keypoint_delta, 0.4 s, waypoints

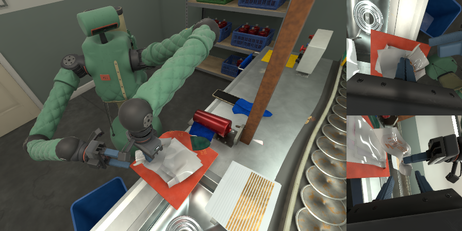R -200 514 299, 97 12 -19, 12 -99 -3, 55. L -115 508 305, 0 100 0, -77 0 64, 2. Camera 1441, -4 71 70, 100 6 0

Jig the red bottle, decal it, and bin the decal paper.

R545510494499505500500496499 L500500500504500497497500503
